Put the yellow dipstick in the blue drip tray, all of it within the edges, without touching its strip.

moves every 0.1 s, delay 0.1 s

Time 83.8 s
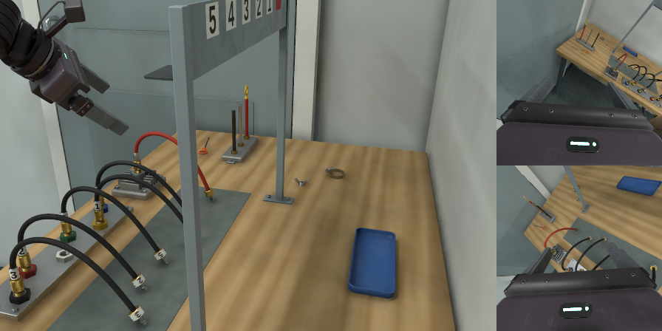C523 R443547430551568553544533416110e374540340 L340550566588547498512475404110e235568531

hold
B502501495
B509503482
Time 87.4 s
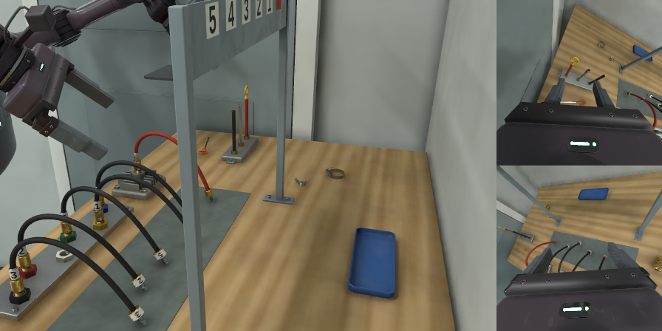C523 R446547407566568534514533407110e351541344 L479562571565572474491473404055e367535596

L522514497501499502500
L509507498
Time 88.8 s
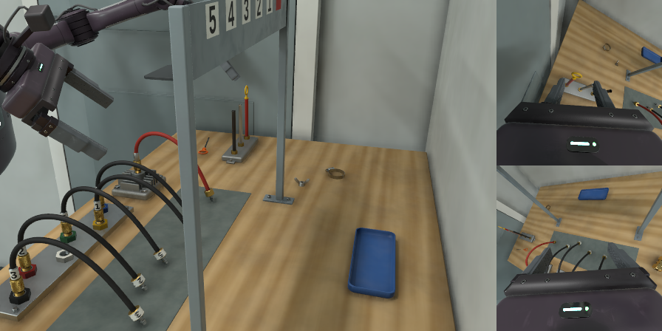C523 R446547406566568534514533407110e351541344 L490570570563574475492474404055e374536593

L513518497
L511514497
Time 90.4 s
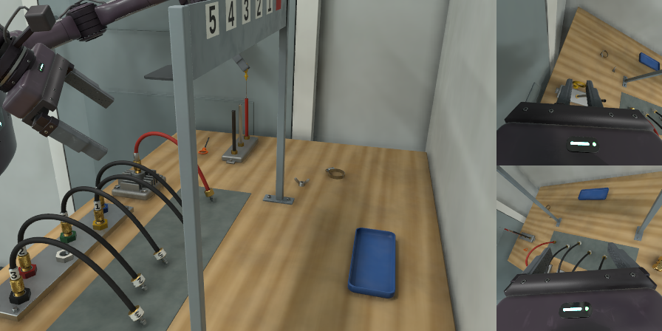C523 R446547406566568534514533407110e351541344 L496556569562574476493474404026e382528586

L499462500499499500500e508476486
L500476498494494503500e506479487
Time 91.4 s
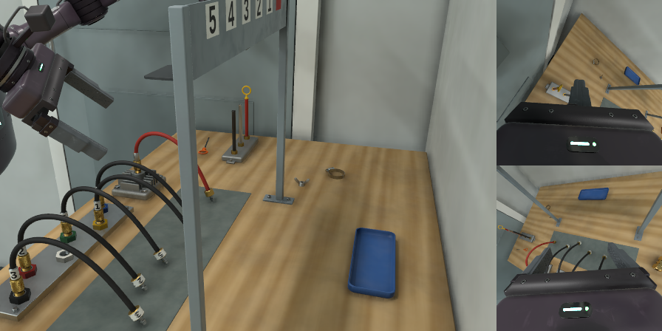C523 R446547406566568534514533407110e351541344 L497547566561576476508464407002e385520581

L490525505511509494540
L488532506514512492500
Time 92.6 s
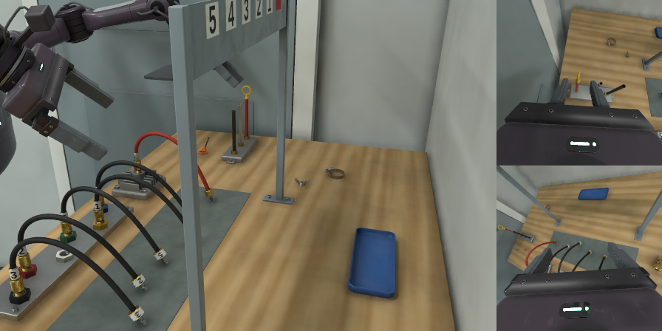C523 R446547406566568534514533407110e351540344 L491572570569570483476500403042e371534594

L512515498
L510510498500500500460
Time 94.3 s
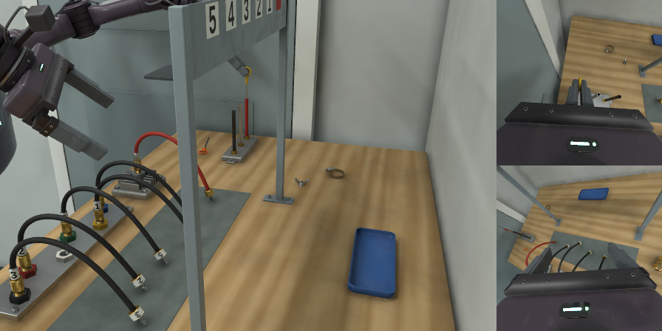C523 R446547406566568534514533407110e351540344 L496559569569571482475500403004e376526589

L499462499499499501500
L500476498495495503500
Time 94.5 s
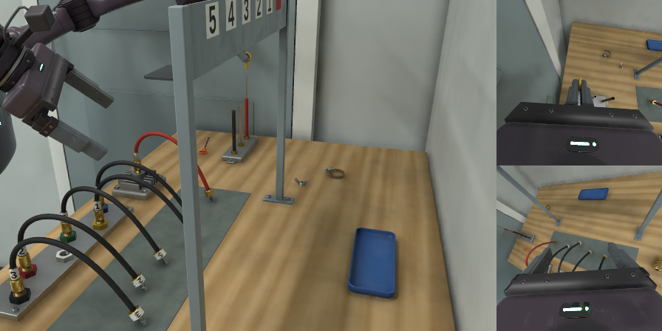C523 R446547406566568534514533407110e351540344 L496550569568571482476499403004e378522587

L502492495490490505500
L507506490486486506500
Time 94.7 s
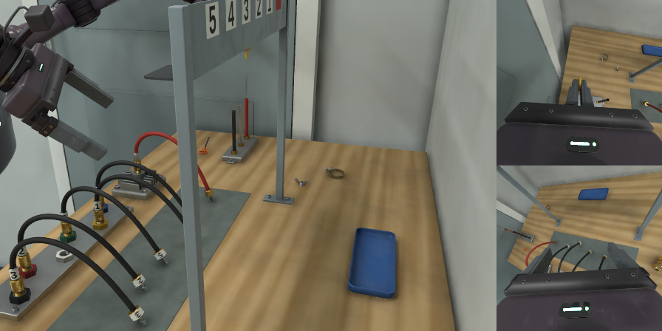C523 R446547406566568534514533407110e351540344 L496546568567572482481493402004e380520585

L510518484485485507500
L513527480486486507500
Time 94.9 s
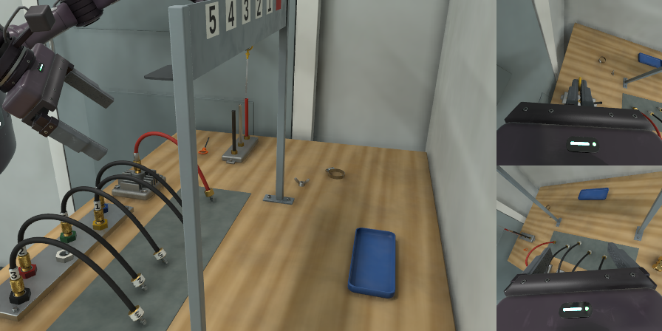C523 R446547406566568534514533407110e351540344 L498549565565573481493481402004e384522583

L515532477487487506500
L515535477489489505500
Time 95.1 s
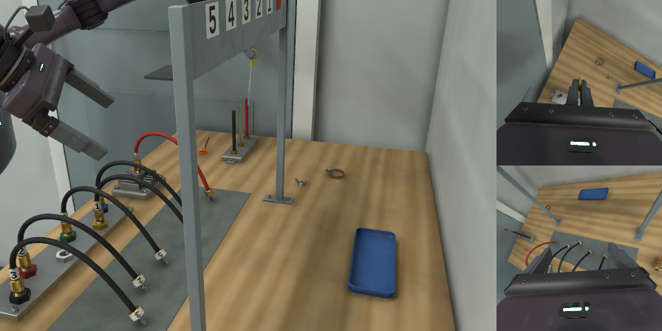C523 R447547406566568534514533407110e351540344 L502555560563575480504471404004e388525581

L514534478491491504500
L511527483493493502500
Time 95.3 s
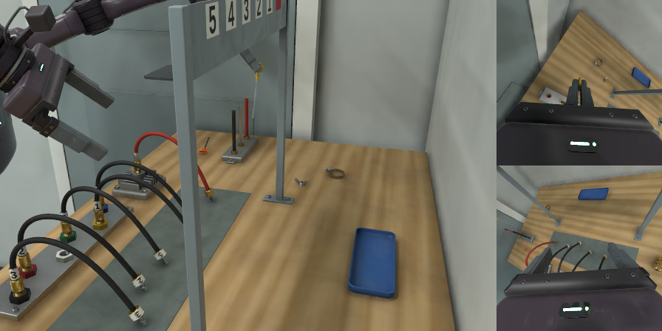C523 R447547406566568534514533407110e351540344 L506563555562576479513464408004e391528579

L507519488496496501500
L502510495498498501500
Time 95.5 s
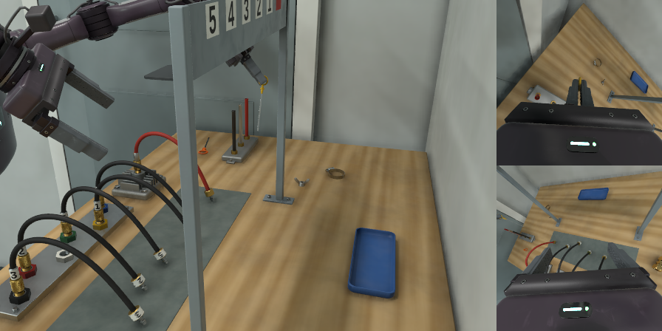C523 R447547406566568534514533407110e351540344 L508569552562576479518460410004e393531578

L500502499
hold
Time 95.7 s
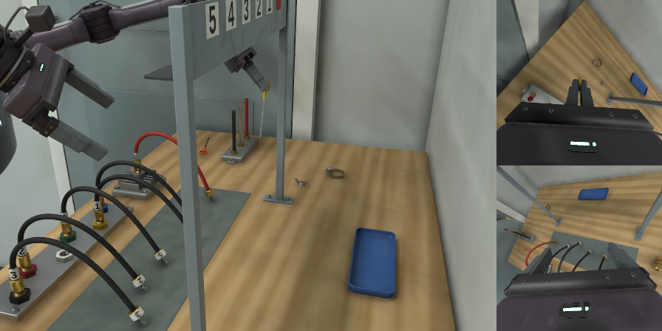C523 R446547406566568534514533407110e351540344 L509571551561576479520459411004e394531577

hold
hold
B502503494
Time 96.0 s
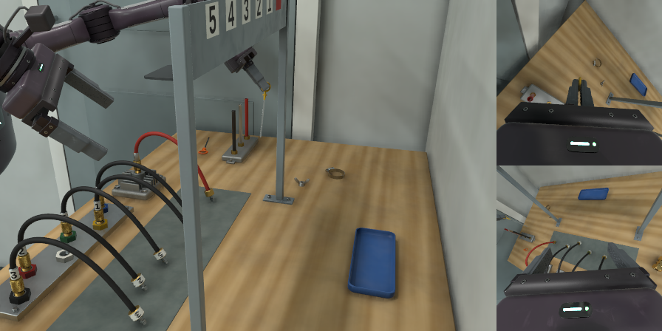C523 R446547406566568534514533407110e351540344 L509571551561576479520459411004e394531577

B506508484
B511513473
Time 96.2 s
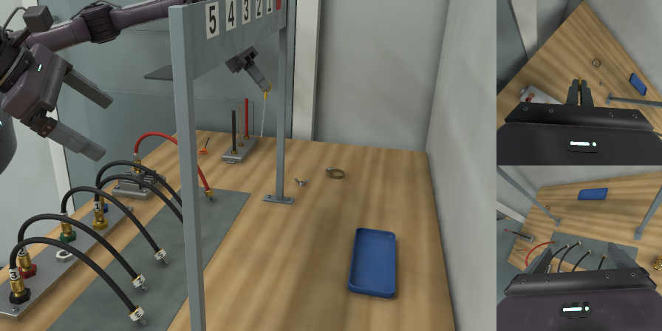C523 R445547405566567532512533406110e349540346 L511570548561576477517459410004e397531578

B515518463
B519523453
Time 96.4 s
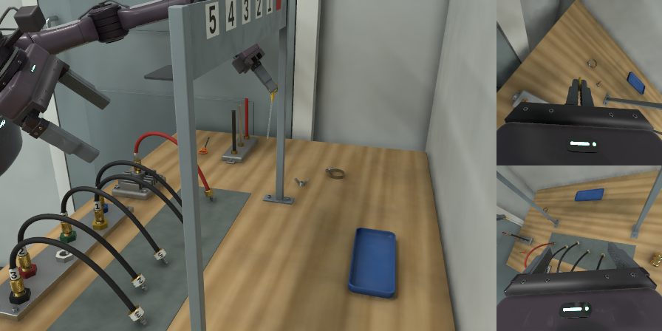C523 R444547404568568529507533406110e345540350 L518571543560576474512459410004e405531579

B522526444
B525529436
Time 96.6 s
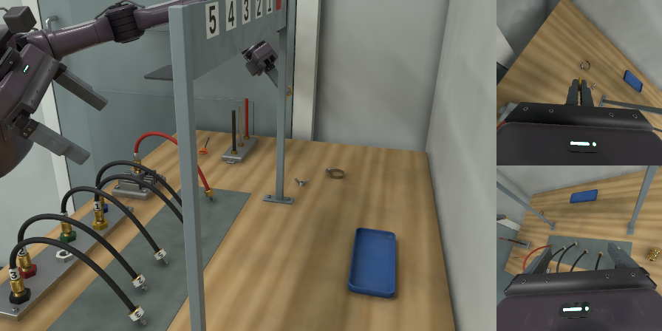C523 R442547402570568522499533406110e338540356 L527571534557576469505459409004e418531579

B528532431
B530534427
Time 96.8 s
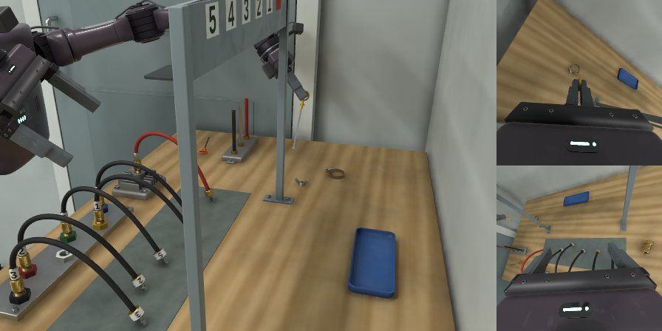C523 R438547399572568515489533406110e330540365 L537571522553576463495459409004e433531578

B531535425
B531535424
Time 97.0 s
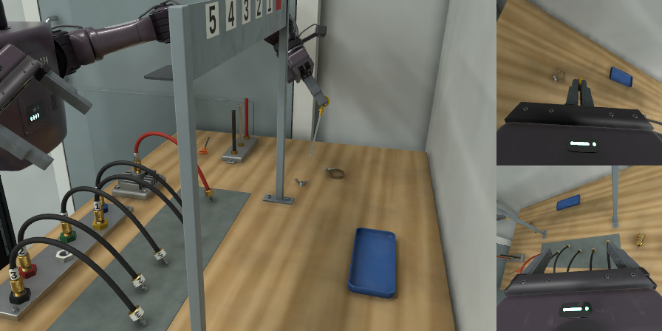C523 R434547397573568506478533408110e323540376 L547571507549576457484459410004e450531575

B531534425
B530533428
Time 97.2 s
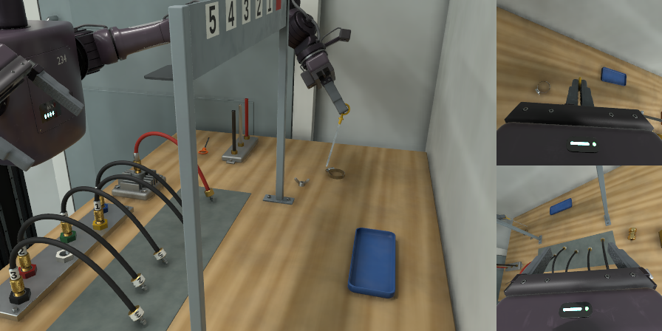C523 R430547396574568497467533412110e317540388 L555571492543576451474459413004e467531570

B528531432
B525529438
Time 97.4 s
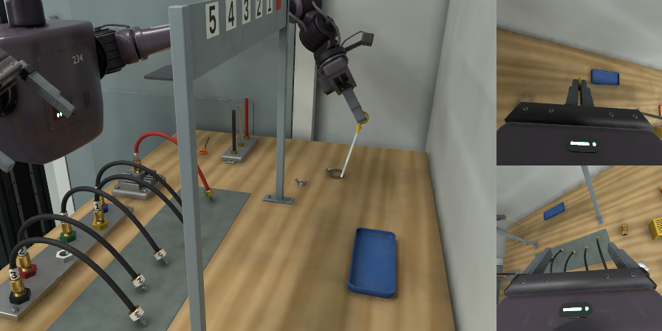C523 R426547394573568490458533416110e312540399 L561571476538576447465459416004e482531564

B522526445
B518522453
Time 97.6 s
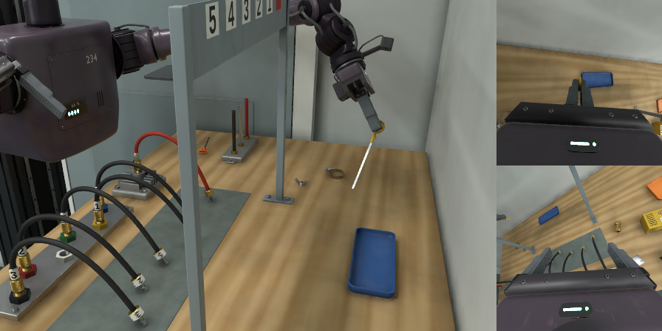C523 R423547394572568483450533420110e310540408 L564571464533576444457459419004e493531558

B514517463
B510512474
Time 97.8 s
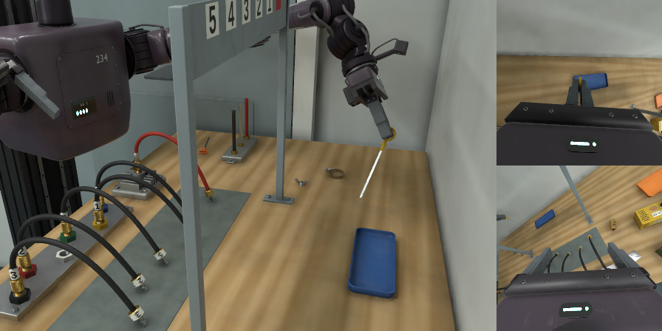C523 R421547394571568479445533423110e308540415 L565571455529576442452459422004e500531553

B506507484
hold
